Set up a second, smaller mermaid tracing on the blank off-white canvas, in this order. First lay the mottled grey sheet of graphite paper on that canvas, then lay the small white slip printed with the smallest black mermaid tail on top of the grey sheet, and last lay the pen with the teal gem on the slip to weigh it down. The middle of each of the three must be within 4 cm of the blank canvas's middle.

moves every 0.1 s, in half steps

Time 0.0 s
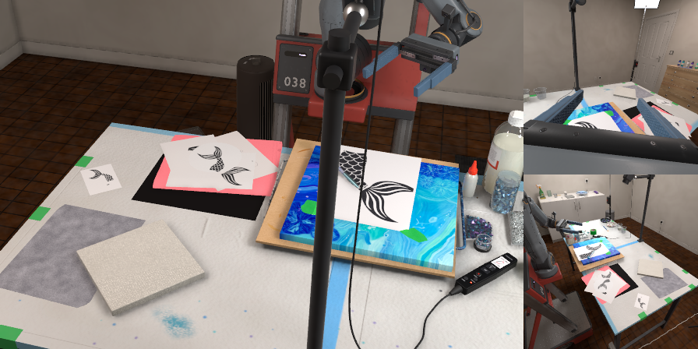C535 R570663569429516431431506573128e551587664

hold
R492502494501500499500
R477508484503502497493
R457514472504504496500
R441520457507504496495
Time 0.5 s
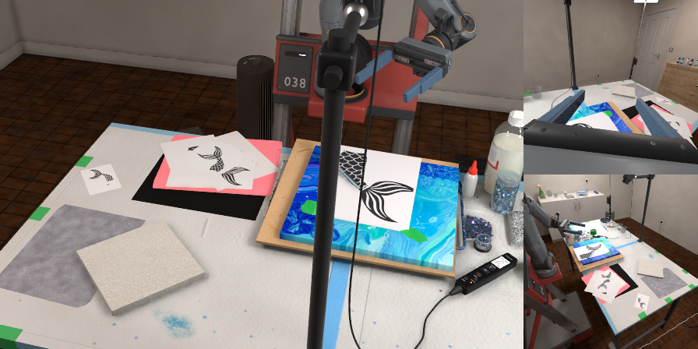C535 R563666565428520433433506574116e551587665

R427522451509504495500
R418526451510504493494
R414526452510502493500
R412528456510502493494
R409528462510502493500
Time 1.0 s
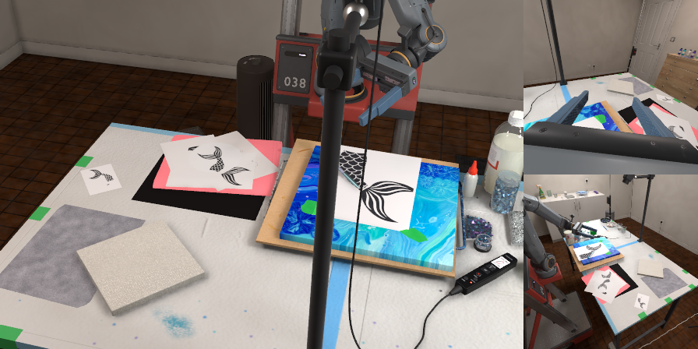C535 R542672553427529438436503577104e552587669

R408528466510500493495
R406528470512500492500
R406528473513498493493
R406530476512498495500
R406530478512498495494
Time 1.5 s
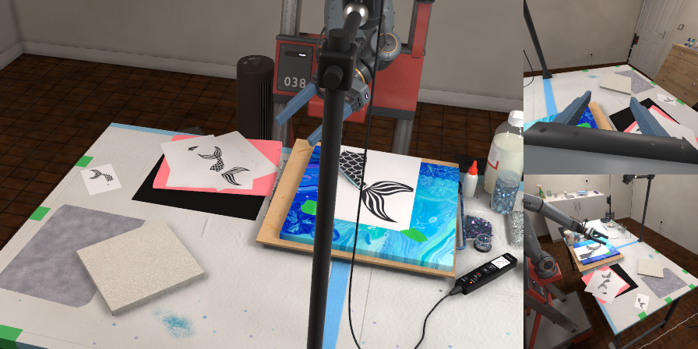C535 R514681544429541442436497576086e556587669

R406530481512498492500
R404530485512496492494
R403530487512494492500
R404530488512494492494
R404530491512494492500
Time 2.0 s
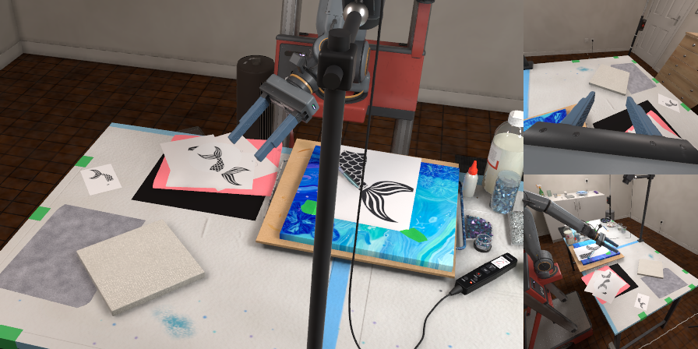C535 R490688540435552444432494573074e557587660

R404528491512492492494
R404528494510490490500
R404530497510490490494
R404530500510490490500
R404530500510488490494
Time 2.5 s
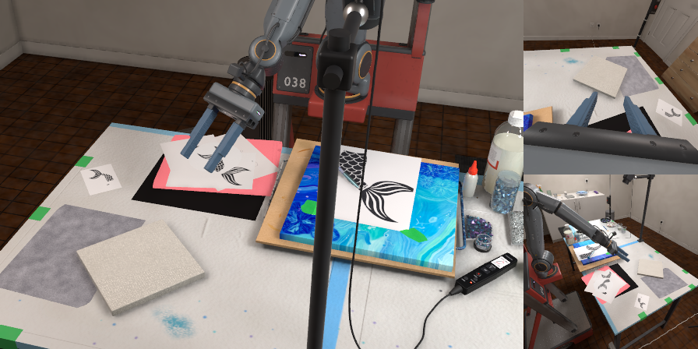C535 R461698539447564445424494565056e549588648

R404528500507486490500
R407528500507484490493
R407528502507482490500
R405528501506482492494
R407526500506480492500
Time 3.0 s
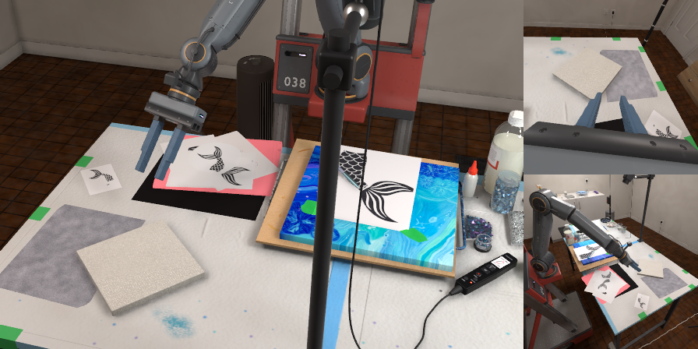C535 R434706540463573442414497551043e530593637

R408526501504478493495
R411526501506478495500
R415526500504478496500
R429520500503482497500
R450514500501488499500
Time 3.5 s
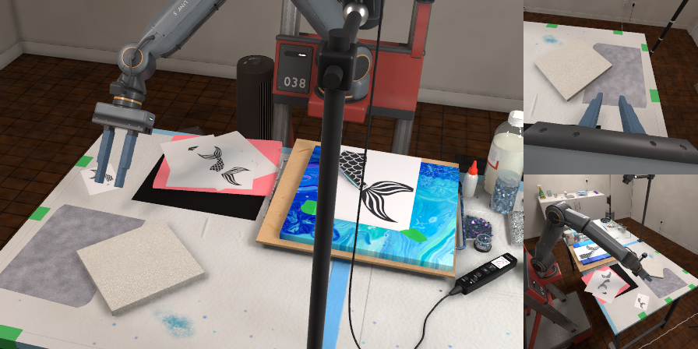C535 R414712540478577440406500534038e507605630

R475506499500492500500
R490502501500498500497
hold
hold
hold
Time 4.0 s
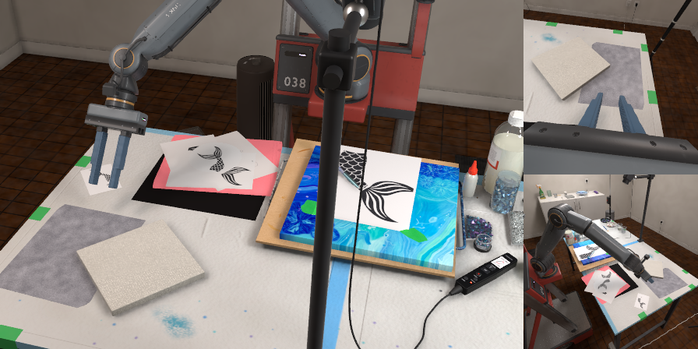C535 R410713540480577440405500531035e504607629

hold
R500500500
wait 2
R499504499
R495518494
R492536488
R489552483
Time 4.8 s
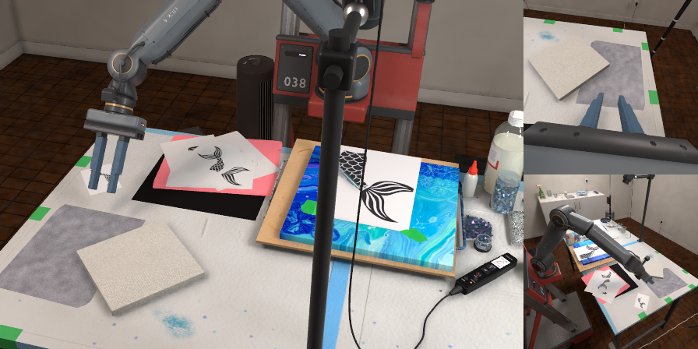C535 R409717539480577440405500531035e502609628

R487560480
R488552484
R493538490
R496520496
R499512499
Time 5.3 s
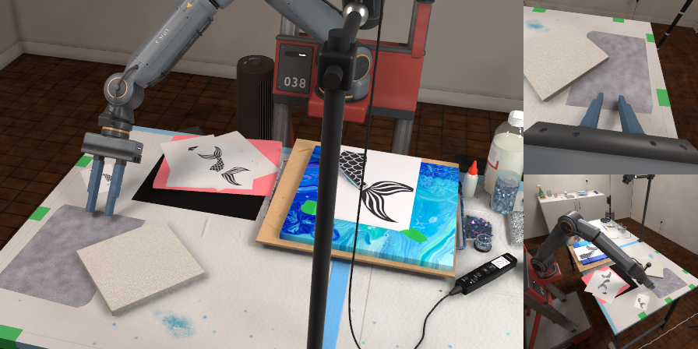C535 R407729535480577440405500531035e496615623

R500506500
R500506500
R500506500
R500508500
hold
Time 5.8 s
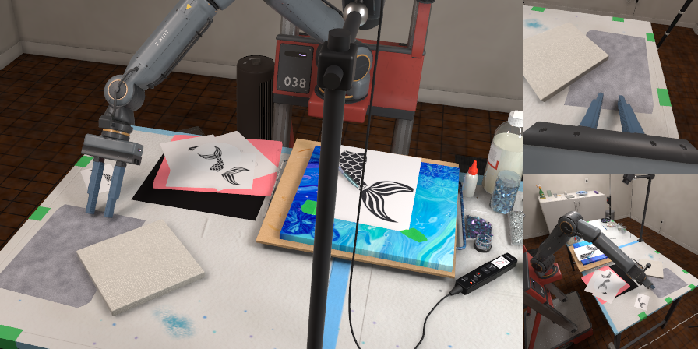C535 R407730535480577439405500531035e495616623

R500506500499500499500
hold
hold
R500506500501500499491
hold
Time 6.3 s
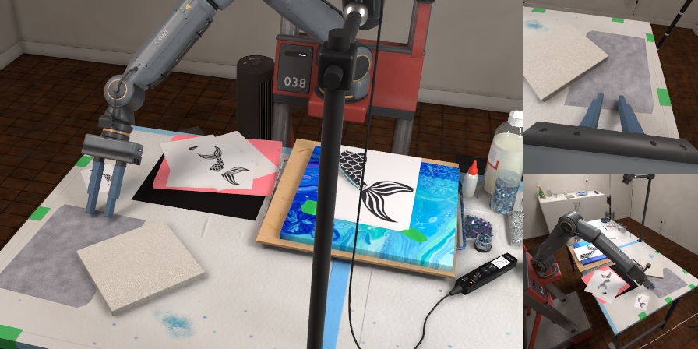C535 R407730535480577439405500531035e495616623

R501506499500500500490
R500506497
R502506496501500499490
R500506497501500499490
R501506499500500500492
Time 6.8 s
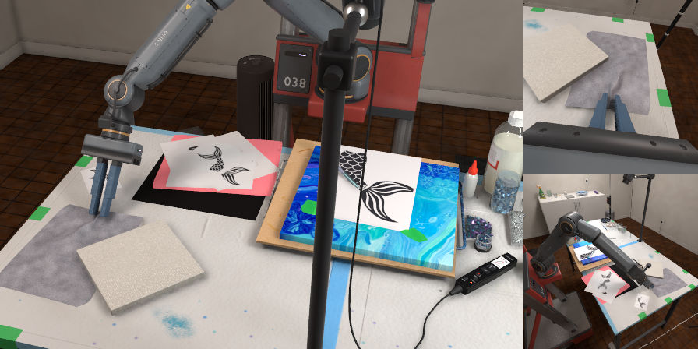C535 R406730535480577439405500532016e495616623

R501506499500500500492
hold
R500506500501500499495
hold
hold
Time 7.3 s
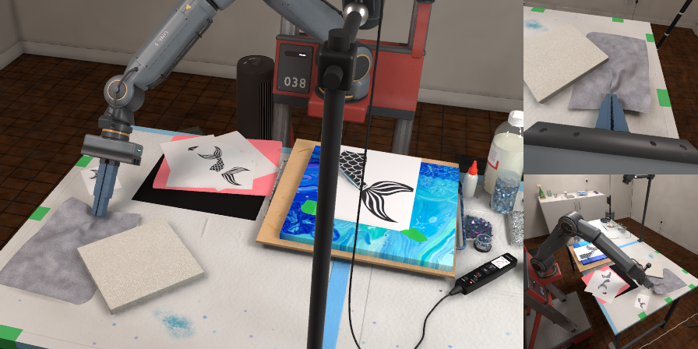C535 R406730535480577439405500532002e495616623

R501506499
hold
hold
hold
R500486497
R499468496
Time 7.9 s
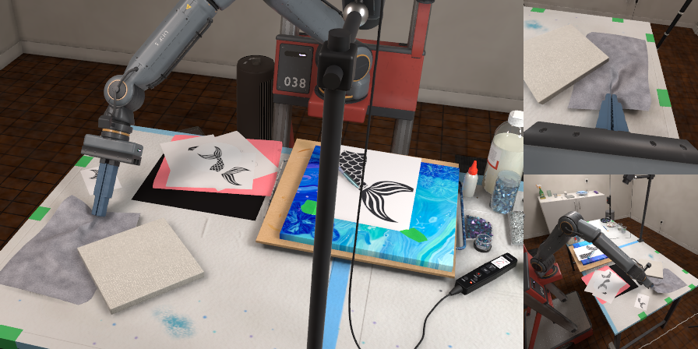C535 R406730535480577439405500532002e496615623

R497444494
R496430490
R496416487499498499500
R495414486
R493408484
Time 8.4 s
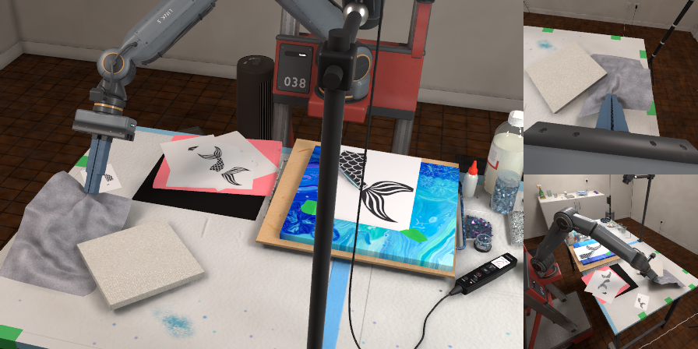C535 R405710532481577439405501531002e500611625

R495404480
R494406479
R492412480
R495432486
R496456490500502503500
